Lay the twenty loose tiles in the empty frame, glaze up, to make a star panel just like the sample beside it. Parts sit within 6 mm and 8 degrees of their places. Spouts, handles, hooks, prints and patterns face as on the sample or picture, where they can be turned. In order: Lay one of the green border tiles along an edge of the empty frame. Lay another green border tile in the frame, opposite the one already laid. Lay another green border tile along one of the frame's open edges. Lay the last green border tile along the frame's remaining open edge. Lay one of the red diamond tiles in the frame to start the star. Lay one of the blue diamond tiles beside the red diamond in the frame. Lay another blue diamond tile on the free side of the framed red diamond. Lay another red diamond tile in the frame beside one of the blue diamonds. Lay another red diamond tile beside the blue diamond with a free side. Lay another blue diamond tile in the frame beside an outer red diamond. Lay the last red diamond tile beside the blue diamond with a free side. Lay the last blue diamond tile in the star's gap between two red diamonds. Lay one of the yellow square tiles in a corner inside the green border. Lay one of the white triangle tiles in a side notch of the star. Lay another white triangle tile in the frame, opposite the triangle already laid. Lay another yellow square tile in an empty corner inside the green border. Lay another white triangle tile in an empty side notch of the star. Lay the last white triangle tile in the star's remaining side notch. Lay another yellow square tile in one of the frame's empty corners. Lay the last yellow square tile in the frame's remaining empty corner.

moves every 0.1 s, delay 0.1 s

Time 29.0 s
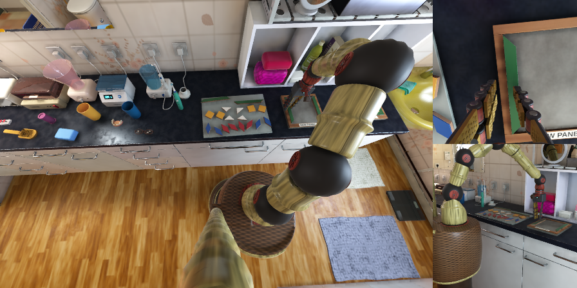C569 R611690387500600501600500499032e577556310

R446495509500519500500
R445497509500520501500
R445498509500520501500
R445498509500519501500
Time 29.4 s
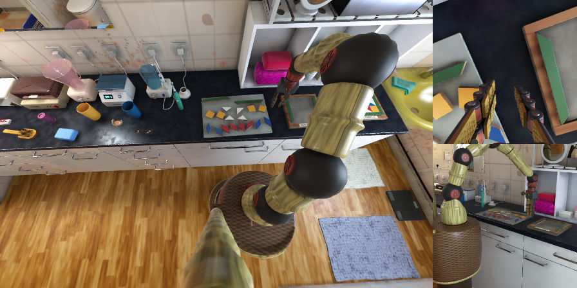C569 R590688390500600500597500474033e568554310

R445498509500519501500
R446498509501519501500
R446498509501520500500
R446499509500520500500
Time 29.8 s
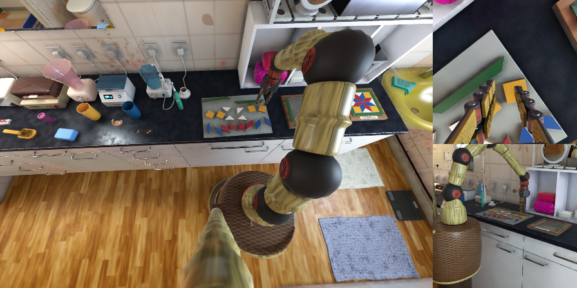C569 R568688394500600500586500449033e558553311

R446499509500520501500
R446498509500519501500
R446498508501519501500
R446499508501520501500
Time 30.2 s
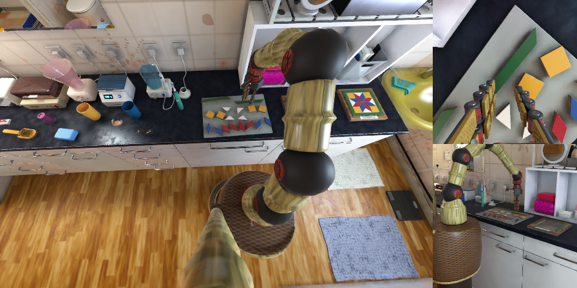C569 R547688398501600500569500428033e548554314

R447500509501520501500
R447501509500520501500
R447502509500519501500
R448503509500519501500
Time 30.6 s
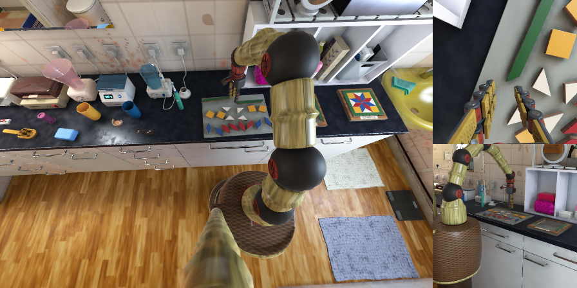C569 R525689402501600500547500412033e538557317

R451503508501518501500
R458503506501516501500
R466502505501513501500
R478501503500508501500
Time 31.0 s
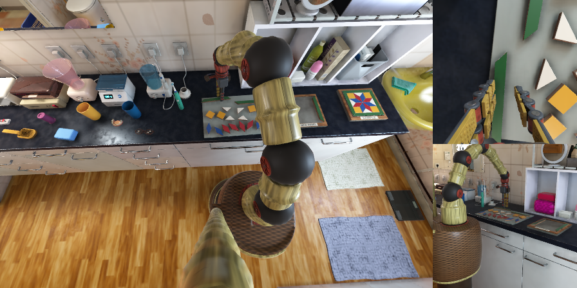C569 R505691405500600500524500403033e529562320

R488500502500504501500
R496500500500502501500
hold
hold
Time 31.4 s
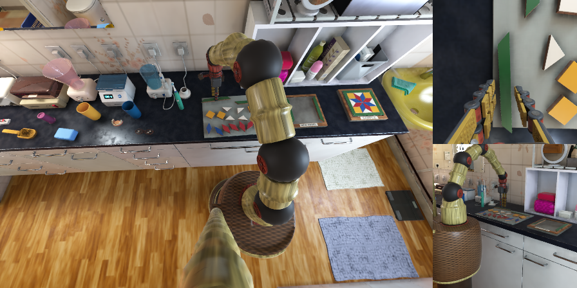C569 R498692406500600500516500401033e526564321

hold
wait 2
R503498499
hold
hold
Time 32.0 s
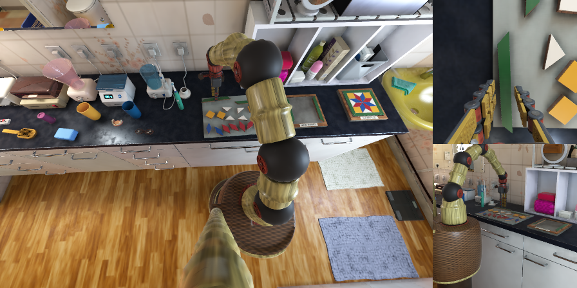C569 R499692406500600500515500401033e526564321

hold
R501501498
R501505498501500500500
R501507498
R501507499
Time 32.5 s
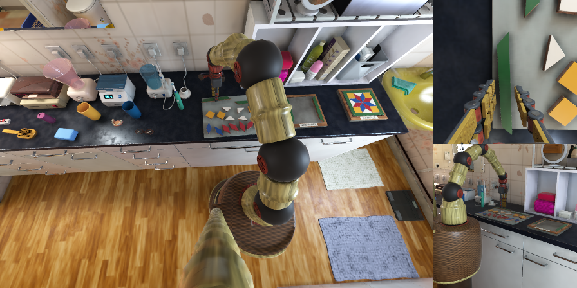C569 R499693406500600500515500401033e526565322

R501505499
R501503499
R501500499
hold
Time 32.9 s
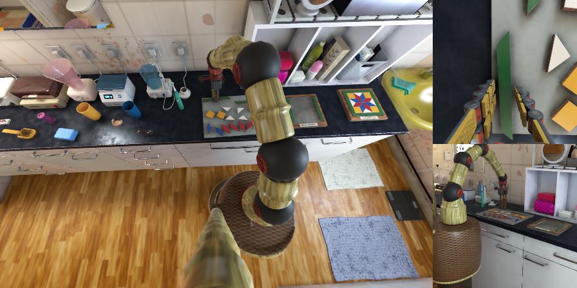C569 R499696406500600501515501401033e526566322

R501498498500500500484
hold
R501498499
hold
hold
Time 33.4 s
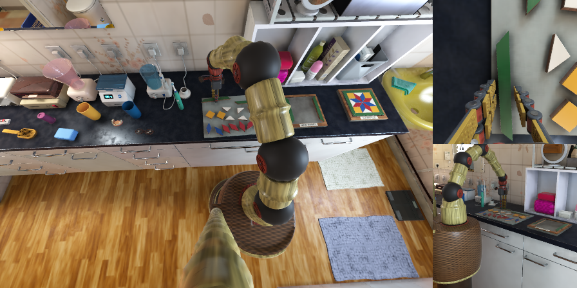C569 R499696406500600501515501401028e526566322

hold
hold
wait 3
R501493499
R502487498
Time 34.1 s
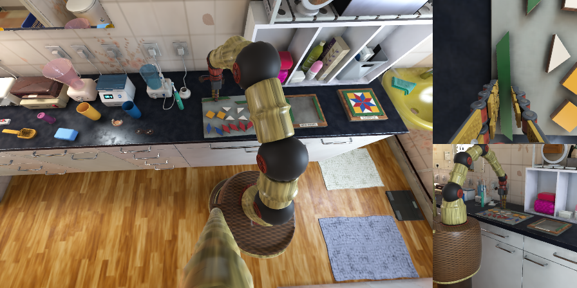C569 R499696406500600501515501401020e526566322

R508481497
R517480493
R531481490
R542485486500501500500
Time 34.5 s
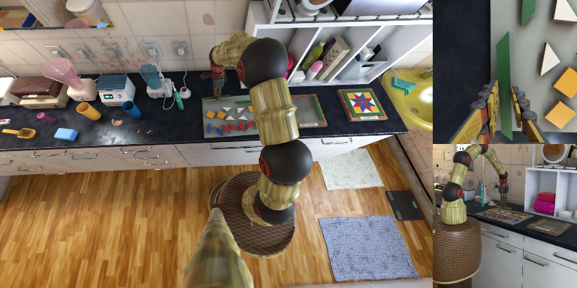C569 R503690405500600501515501401020e528562320

R551490484
R554494483499501500500
R556497483
R556498483
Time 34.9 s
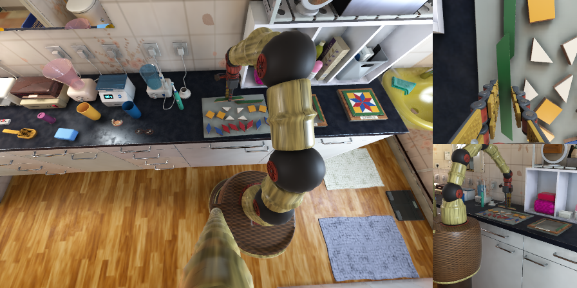C569 R523687399499600501514501401020e537556315

R556499482500501499500
R556498482
R556497482500501499500
R557498482
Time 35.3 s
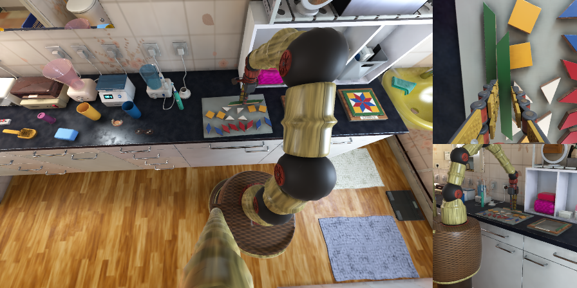C569 R545687393499600501513501401020e547552310

R557498482500501500500
R556498483
R556498483500501499500
R556499482499501499500
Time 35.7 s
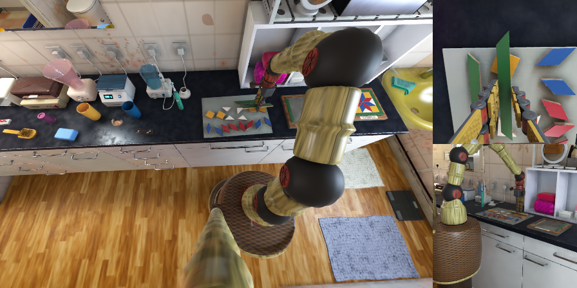C569 R567687386498600501512501401020e557549306

R556498483
R556498483500501499500
R557498483500502499500
R556498482
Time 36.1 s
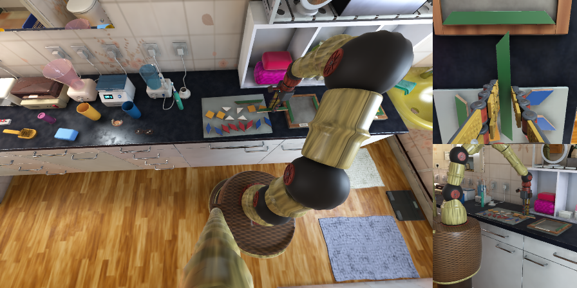C569 R589687380499600501510501401020e566549303

R556499482
R556500483500501499500
R556500483
R555501484500501499500
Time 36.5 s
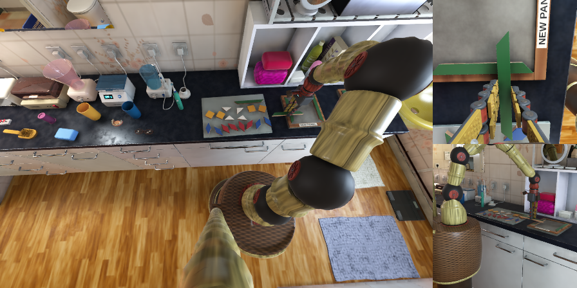C569 R612688374499600501508501400020e576550301

R553502483
R550503484500501499500
R543502486
R535502489
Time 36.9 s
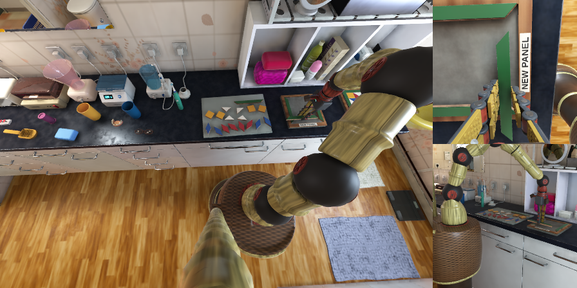C569 R633689367499600501507501400020e586553300

R522501493
R512500495
R504498498
hold
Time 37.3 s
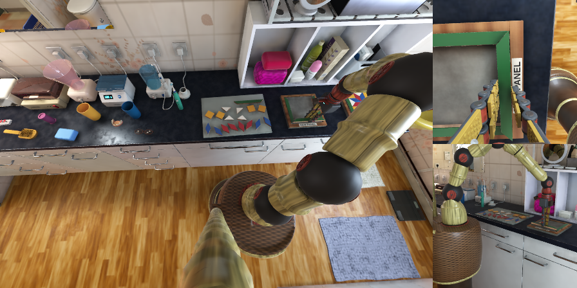C569 R641690365499600501507501400020e591555299

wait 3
R498498499
R497498499
hold
hold
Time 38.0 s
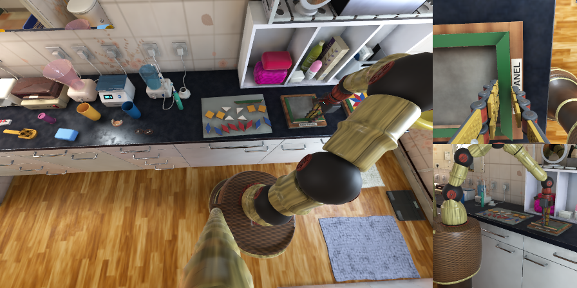C569 R641690365500600501507501400020e591555299

hold
R499499499
R499501499
R499503499
R499504499
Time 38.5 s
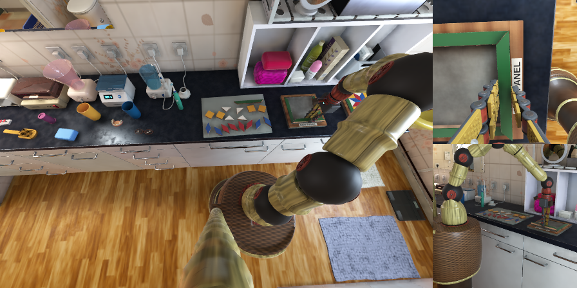C569 R641691365500600501507501400020e591555299

R498504499
R498504499
R499503498
R499502498
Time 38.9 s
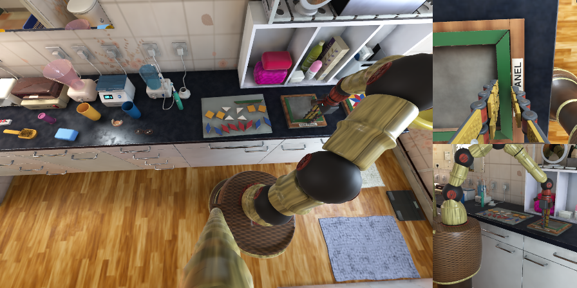C569 R641693365500600501507501400020e592556300

R499501498
hold
hold
R499498499
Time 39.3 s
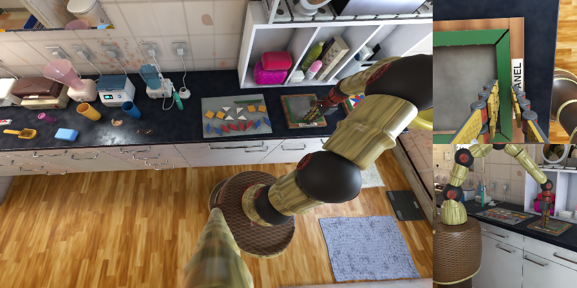C569 R641695365500600501507501400020e592557301

hold
R499498499500500500510
R499498499500500500504
hold
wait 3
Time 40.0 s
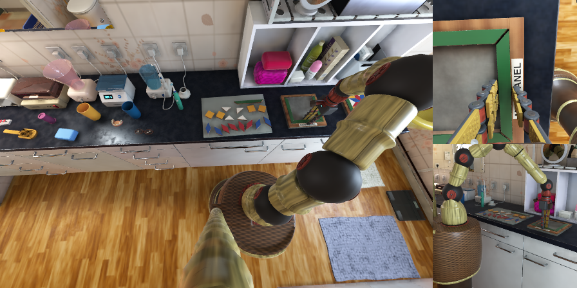C569 R641695365500600501507501400025e592557301

hold
R499495499
R498491500500500500506
R492486502
R483486505
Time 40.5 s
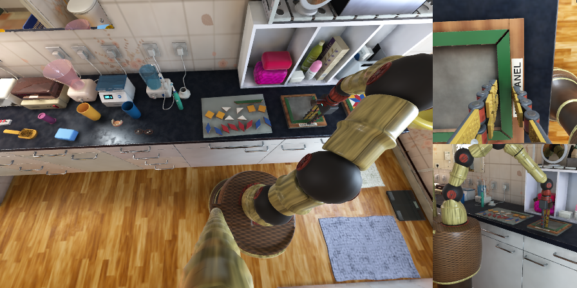C569 R641693365500600501507501400025e592556300

R469487511
R457490517
R449493521
R445496523
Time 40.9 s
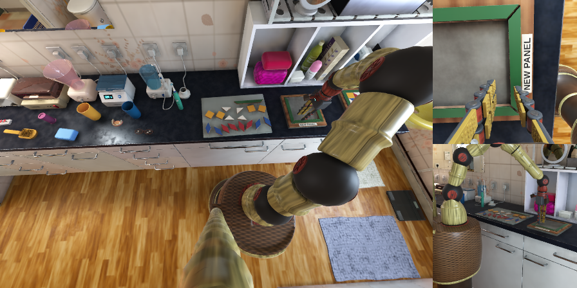C569 R628689370500600501507501400031e586553300

R444496524
R444497523
R444499522500499500500
R444499522
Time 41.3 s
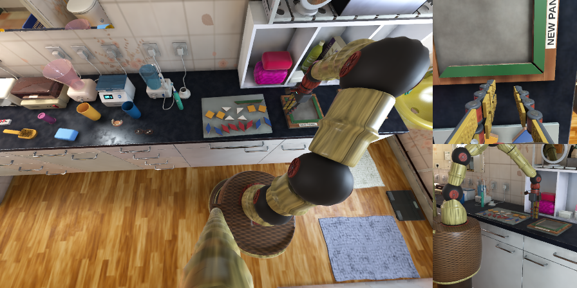C569 R606688380500600500507500400031e576551304

R444499523
R444500523501500501500
R444502523
R445502523
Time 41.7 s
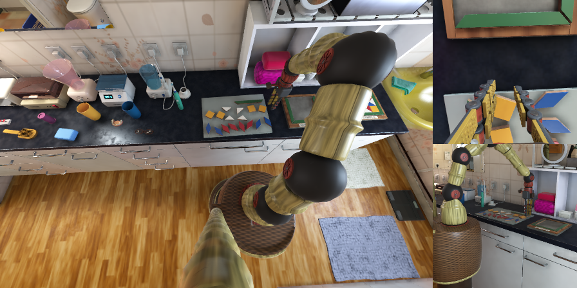C569 R584689389501600500508500400031e566552308

R447503523
R449504521
R456504519501499501500
R465502515
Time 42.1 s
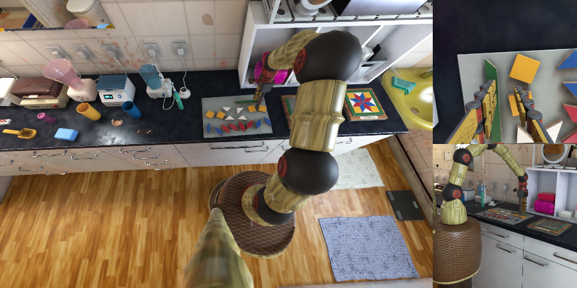C569 R563691398501600500508500400031e557555314

R478501509
R488500504
R496500501
hold
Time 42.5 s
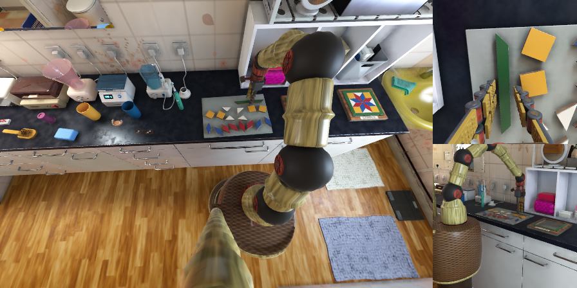C569 R554692401500600501509501400031e552557317

hold
hold
R501498499
hold
R503498499
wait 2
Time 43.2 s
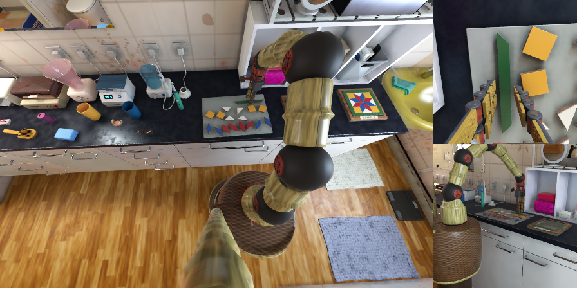C569 R554692402500600501509501400031e552558317

hold
R501501499
R501504499
R501507498
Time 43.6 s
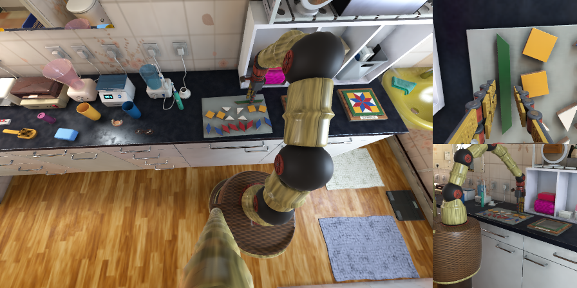C569 R555692402500600501509501400031e552558317

R501507499
R501505499
R501503499
hold
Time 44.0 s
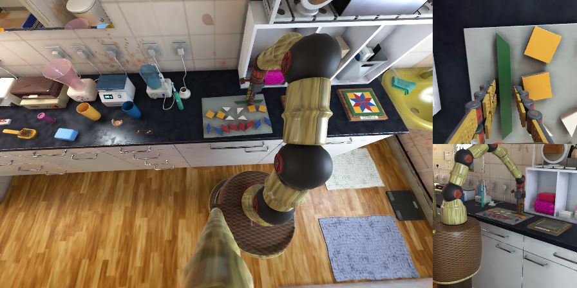C569 R555695402500600501509501400031e552559319

hold
R501498499500500500486
hold
hold
hold
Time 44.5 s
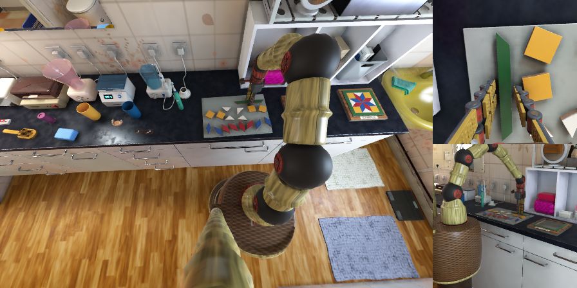C569 R555696402500600501509501400030e552560319

hold
hold
hold
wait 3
R500493498
